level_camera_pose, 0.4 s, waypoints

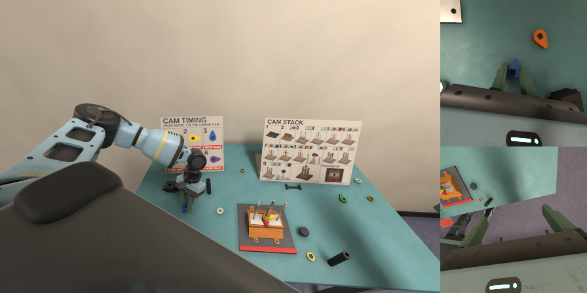R 502 281 136, -1 100 1, 100 1 -5, 109. L -141 577 301, -24 87 -44, -87 1 49, 26. Base. Camera 597, 0 65 76, 100 0 0
R625570284499600501600501495109 L465644325476587456413501549026 B500500500

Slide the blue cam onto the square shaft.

L474629322460587471442500581021
